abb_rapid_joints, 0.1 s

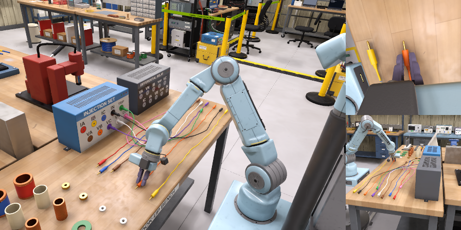R joints 22 34 53 123 -3 24 -75, 449 227 895, 1 51 -86, 100 -1 1, 11. Torso joints 446. Camera 37 811 1596, 40 -77 -50, -87 -49 6
MoveAbsJ [21.6,34.2,52.7,123.4,-3.5,24.1,-75.5], vmax, fine, tool0;
g_MoveTo 11.5;
Set_torso [446.4];

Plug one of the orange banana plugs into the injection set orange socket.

MoveAbsJ [21.7,33.0,52.8,122.8,-3.5,25.7,-75.2], vmax, fine, tool0;
g_MoveTo 0.0;
